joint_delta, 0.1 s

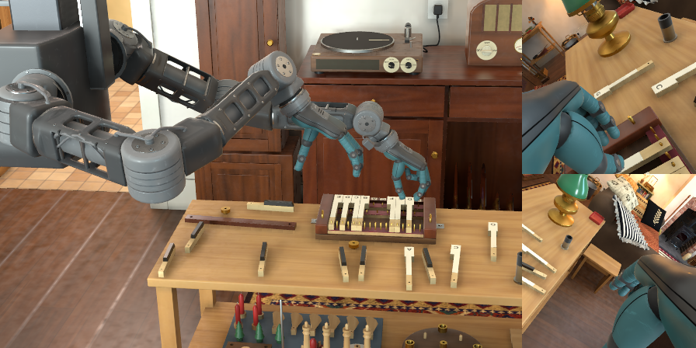R joints 82 31 -75 101 -129 87 -113, 587 -60 345, 0 0 -100, 100 0 0, 96, tips 15 -12 123, 21 106 124, 4 106 125, -13 107 122. L joints 49 23 -27 46 33 -51 4, 747 351 103, 1 -2 -100, -100 -2 -1, 19, tips 15 -30 125, 24 -64 126, 6 -63 125, -10 -41 65. Torso joints 393. Base. Camera 768 -1673 1019, -18 90 -39, 98 18 -4

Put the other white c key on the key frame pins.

L501499500499500500500501t500500500i500500500m500499500r500500501 B500500499
